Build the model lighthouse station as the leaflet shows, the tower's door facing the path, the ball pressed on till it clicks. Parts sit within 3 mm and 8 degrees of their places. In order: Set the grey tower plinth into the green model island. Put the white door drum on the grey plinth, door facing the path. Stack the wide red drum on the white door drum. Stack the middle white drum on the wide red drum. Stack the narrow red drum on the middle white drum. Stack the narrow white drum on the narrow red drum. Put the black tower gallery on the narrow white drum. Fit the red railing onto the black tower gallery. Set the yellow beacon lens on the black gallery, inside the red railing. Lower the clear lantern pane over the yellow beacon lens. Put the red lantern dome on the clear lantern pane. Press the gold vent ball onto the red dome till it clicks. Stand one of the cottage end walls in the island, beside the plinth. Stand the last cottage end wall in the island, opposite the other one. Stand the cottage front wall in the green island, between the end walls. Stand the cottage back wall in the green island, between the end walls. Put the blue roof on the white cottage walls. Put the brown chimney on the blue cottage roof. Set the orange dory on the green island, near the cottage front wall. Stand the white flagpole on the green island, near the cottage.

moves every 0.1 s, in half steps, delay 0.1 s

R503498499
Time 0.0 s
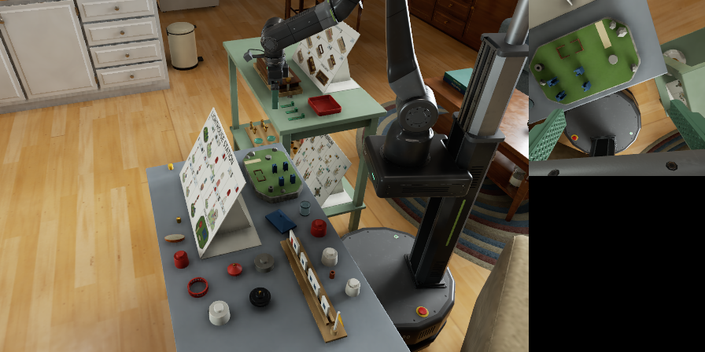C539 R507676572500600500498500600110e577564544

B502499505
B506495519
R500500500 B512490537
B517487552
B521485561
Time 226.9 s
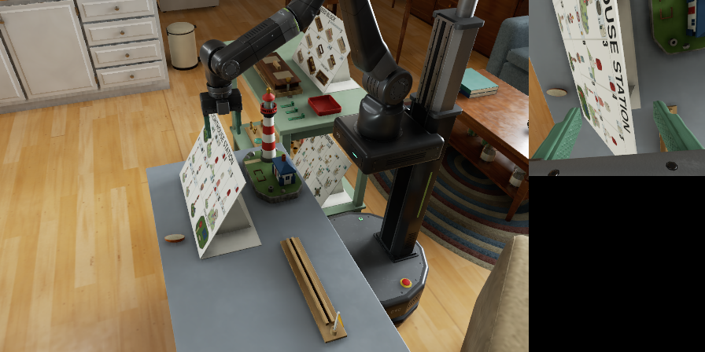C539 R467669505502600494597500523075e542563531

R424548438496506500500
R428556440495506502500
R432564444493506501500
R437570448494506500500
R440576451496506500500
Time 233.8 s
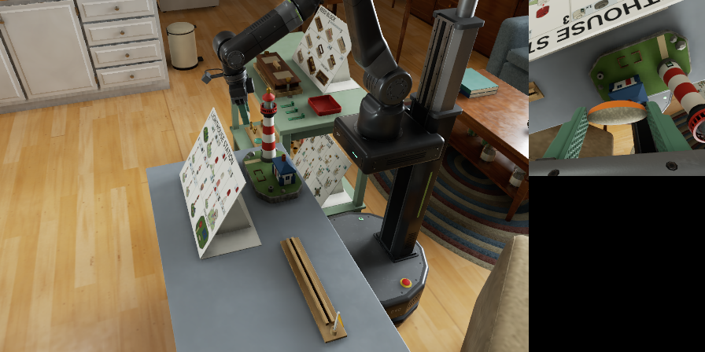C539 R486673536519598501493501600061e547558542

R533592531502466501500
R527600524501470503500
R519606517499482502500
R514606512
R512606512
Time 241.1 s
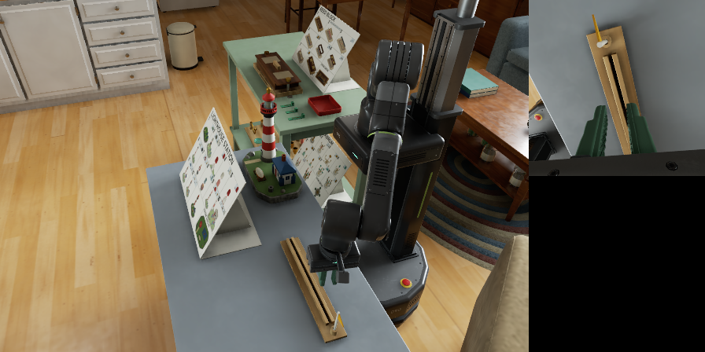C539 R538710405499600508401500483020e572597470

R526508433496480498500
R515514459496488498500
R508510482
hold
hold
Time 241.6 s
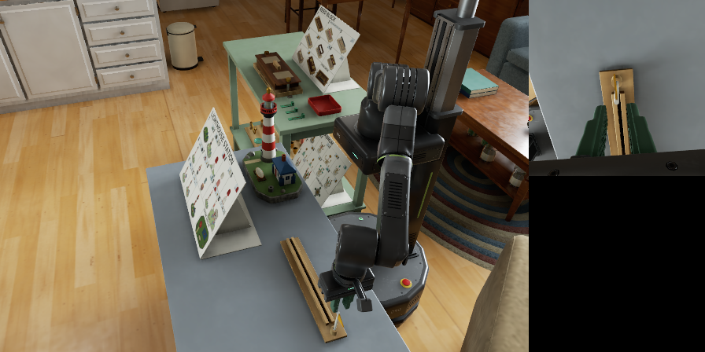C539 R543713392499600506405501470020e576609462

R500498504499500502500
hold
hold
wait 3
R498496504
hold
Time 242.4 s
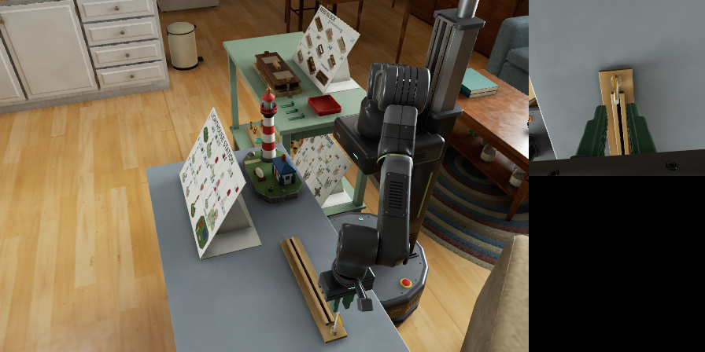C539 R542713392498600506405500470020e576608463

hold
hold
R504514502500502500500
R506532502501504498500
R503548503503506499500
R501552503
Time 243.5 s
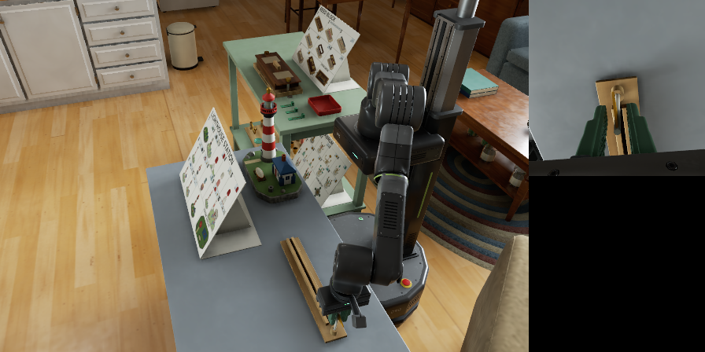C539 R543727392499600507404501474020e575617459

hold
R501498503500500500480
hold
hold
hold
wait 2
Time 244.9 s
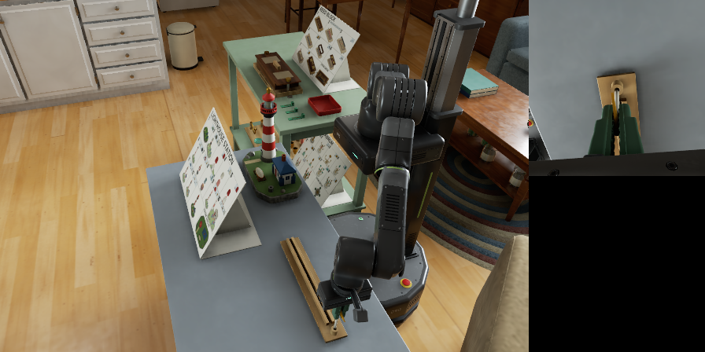C539 R543721393499600507404501474005e575614460

R487440551498500499500
R479454578
R471470596
R470486604499498502500
R470496604
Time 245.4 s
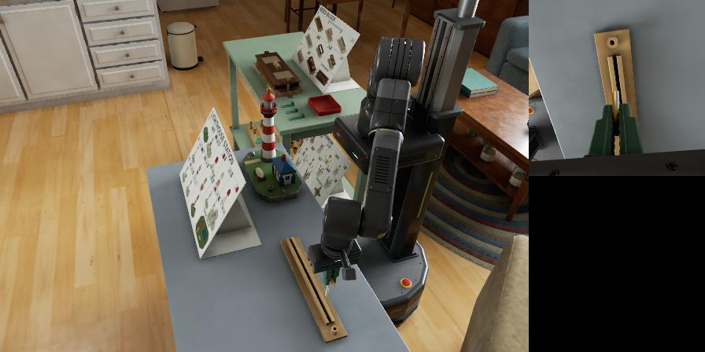C539 R537709410499600506404501474005e573595470

R471500607498498499500
R469500606
R471498607
R472500605
R469500606499500502500
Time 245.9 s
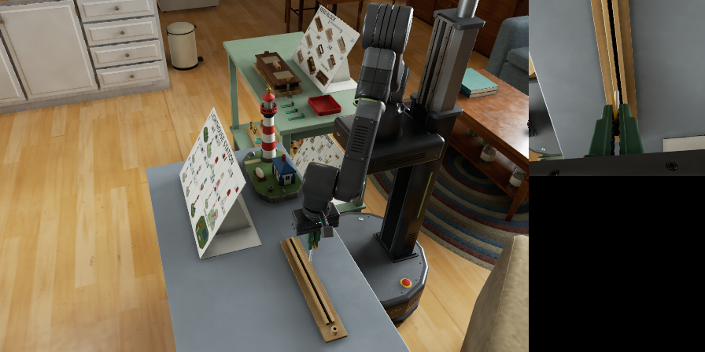C539 R529709439499600504404500472005e567582483

R469502606497498501500
R471500607
R472500605
R472500605500500500500
R471500607
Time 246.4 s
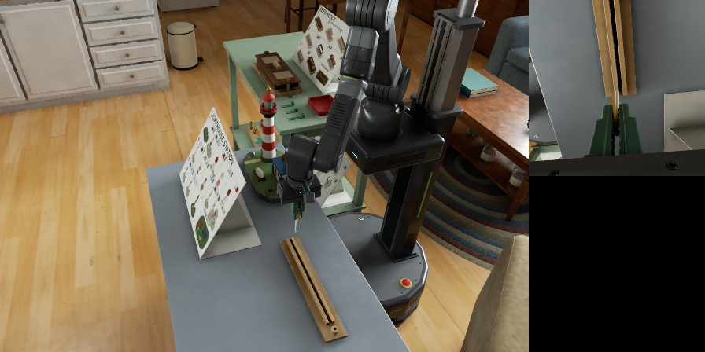C539 R521710466499600503404500471005e560573495

R471500607500498500500
R471500607498498499500
R469500606
R469500606
R472500605499498502500
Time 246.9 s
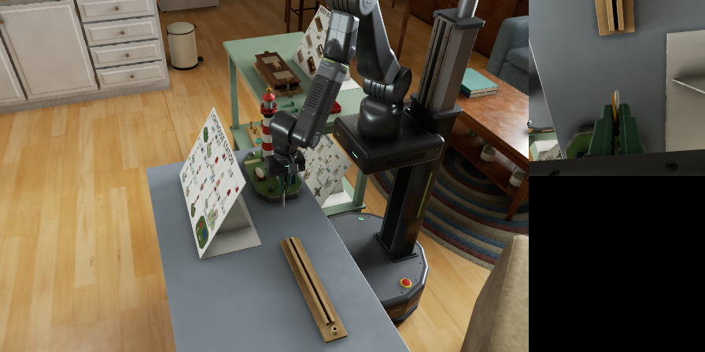C539 R512711495500600501404500471005e551569508

R472500605
R473506601
R474512593500500500500
R481520568
R488524538
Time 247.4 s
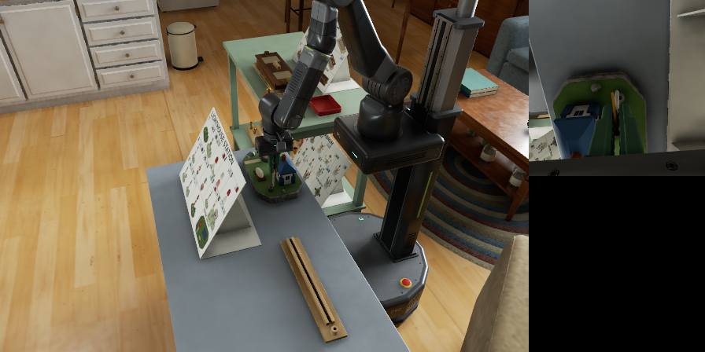C539 R505713521500600500405500470005e541568522

R498516516
hold
R502498501
hold
hold
hold
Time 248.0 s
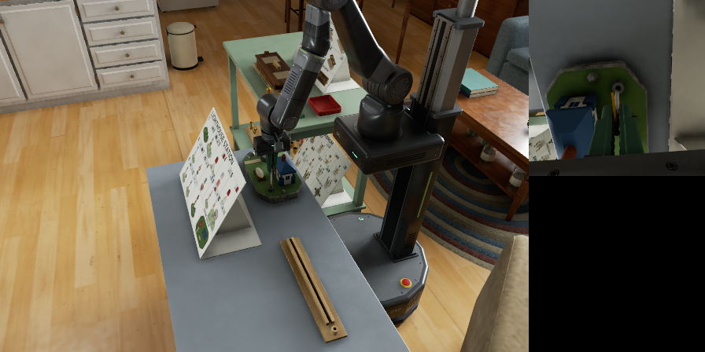C539 R504715524499600500405500470005e536570524

hold
R503500499
hold
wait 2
R502500501500498500500
R501500498502496501500
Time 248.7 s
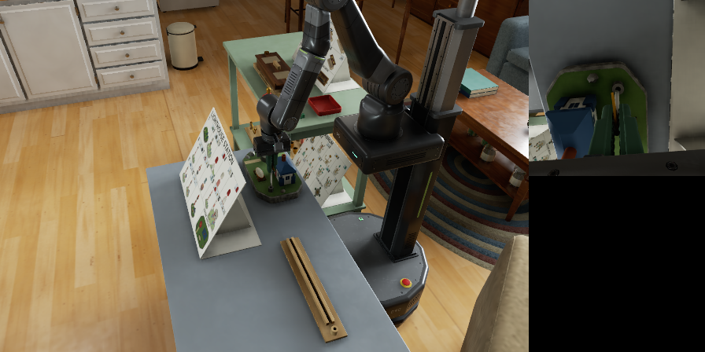C539 R504716524499600500405500470005e536570524

R502502496502496501500
R503506499
R502510501
R502512501
R502510501
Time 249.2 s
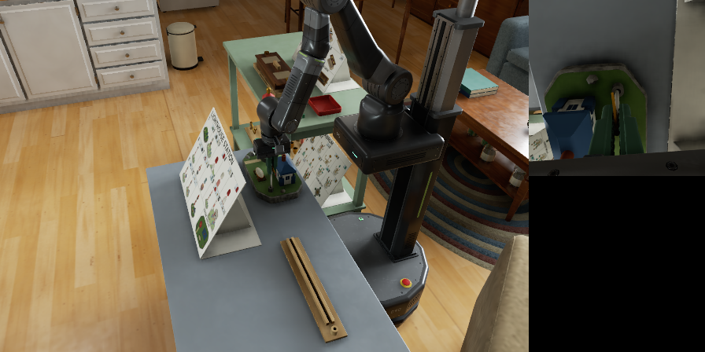C539 R504718523499600501405500467005e535571522

R502510501
R502510501
R503510499498500499500
R503510497
R503510497
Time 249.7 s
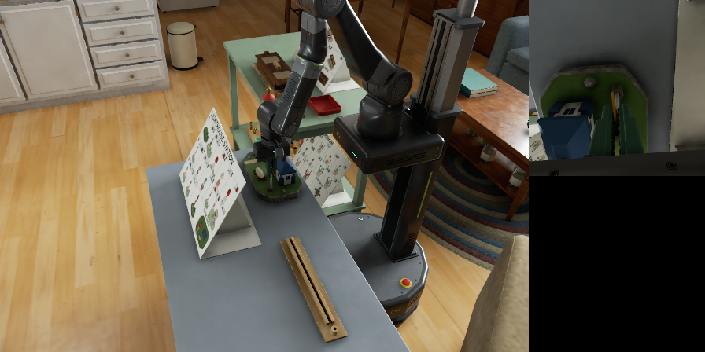C539 R504720523499600501405499468005e533574521

R503510497
R503506499
hold
hold
R502500501500500500500
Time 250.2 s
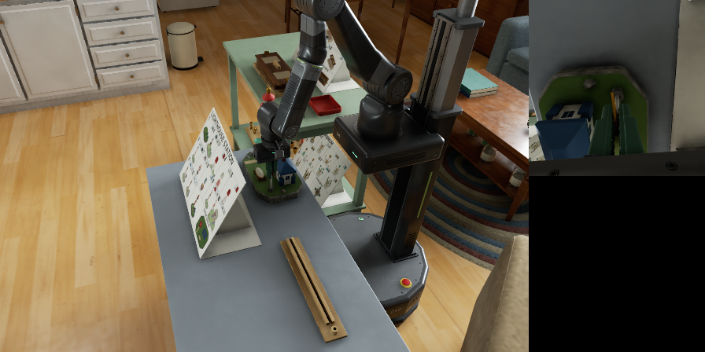C539 R504722523499600501405499468005e532575520

hold
hold
hold
R502498501
hold
hold
hold
R502500501500500500515
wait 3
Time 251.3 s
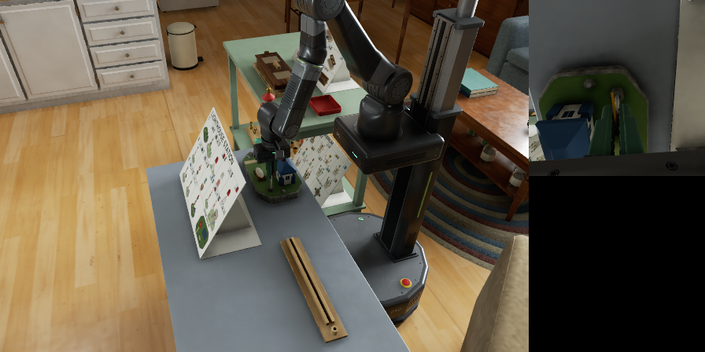C539 R504721523499600502405499467005e532575520

hold
hold
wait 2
R503482499498500499500
R503464499
R504440502498500499500
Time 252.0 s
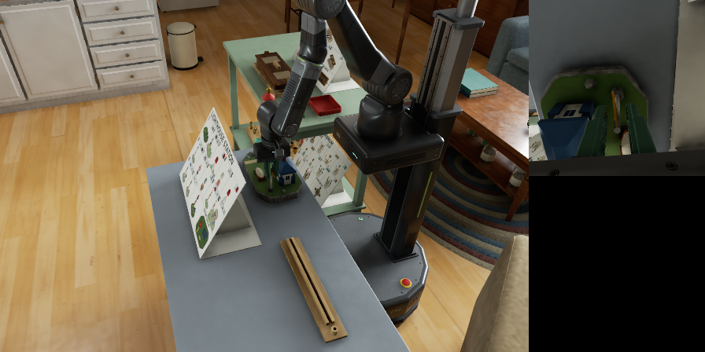C539 R504719523499600501405499467020e533574521

R510422502
R529418503
R550430504
R573448502
R589460500
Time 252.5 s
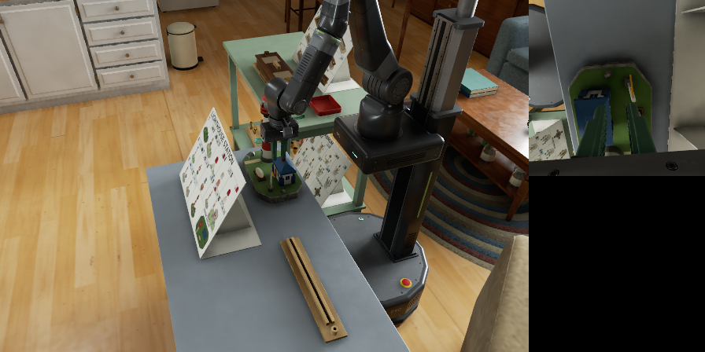C539 R511701523499600500405499468020e550560529

R593466500
R586470501500500500540
R566478503
R544484503
R523492503
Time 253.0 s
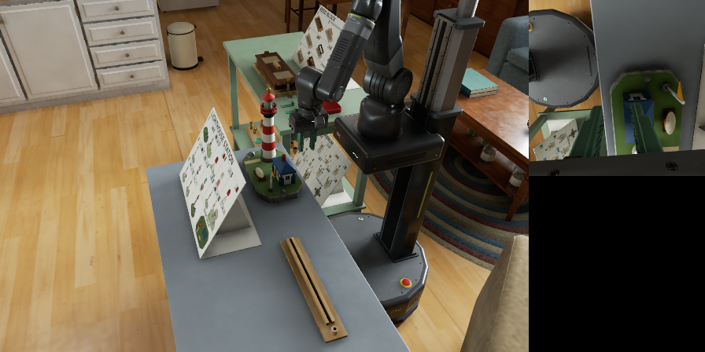C539 R532693523499600500405499467039e569551535

hold
hold
hold
hold
hold
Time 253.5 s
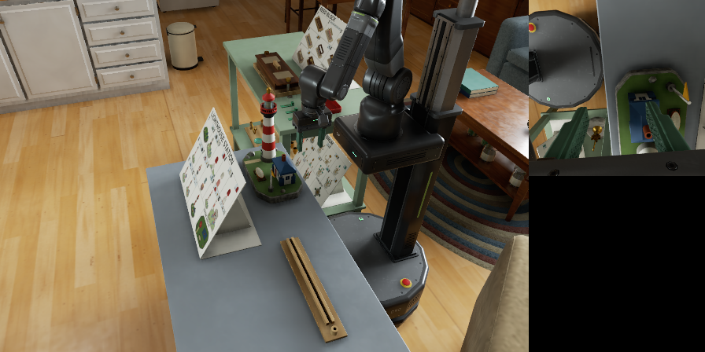C539 R534692523499600500405499467060e572550536

hold
hold
hold
hold
hold
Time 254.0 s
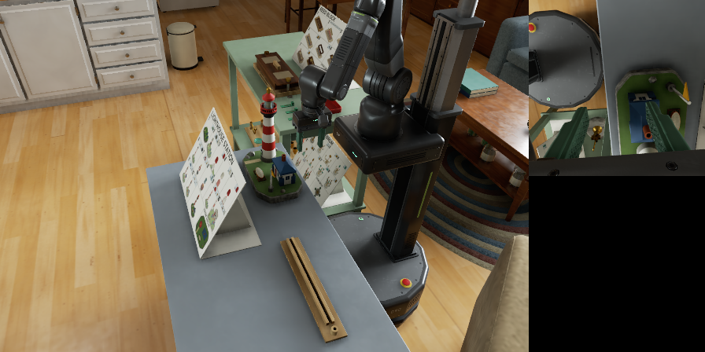C539 R534692523499600500405500467060e572550536

done
